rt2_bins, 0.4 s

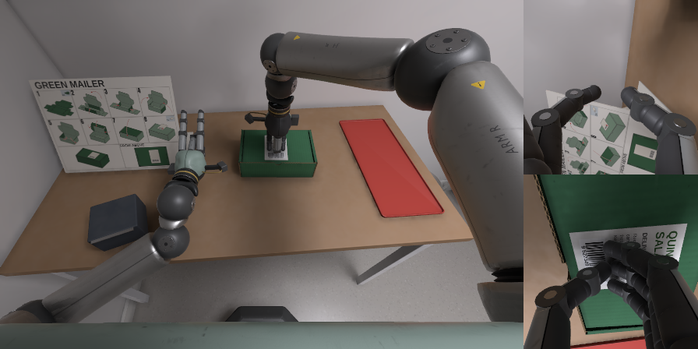R 637 -49 896, 4 -1 -100, 100 -1 4, 0, tips 0 -8 143, 23 2 146, 0 7 147, -23 2 146. L 595 182 952, 98 -1 -21, -21 0 -98, 20, tips 0 20 145, 23 -102 129, 0 -18 146, -23 -101 131. Base. Head 0 52. Camera 129 1 1407, 61 0 -79, 0 -100 0

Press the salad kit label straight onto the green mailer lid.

0 109 128 136 128 128 128 255 128 138 123 128 123 125 128 123 125 128 123 125 128 128 128 128 128 128 214 128 128 128 128 128 128 128 128 128 128 128 128 128 128 128 128 128
